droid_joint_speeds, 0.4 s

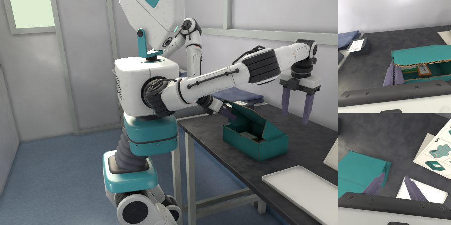R joints 117 39 -112 77 -64 82 15, 555 -233 190, 8 15 -99, 32 -94 -12, 74. L joints 129 -11 -126 126 -114 78 151, 436 33 114, 79 15 -60, 19 -98 1, 2. Torso joints 302. Base. Camera -151 -1085 575, 24 92 -32, 96 -27 -5

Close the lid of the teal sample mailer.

[0.00, -0.45, 0.00, 0.02, 0.07, 0.03, 0.19, 0.20, -0.01, -0.02, -0.01, 0.01, -0.03, 0.02, 0.04, 1.00, 0.000, 0.000, 0.000, 0.000]
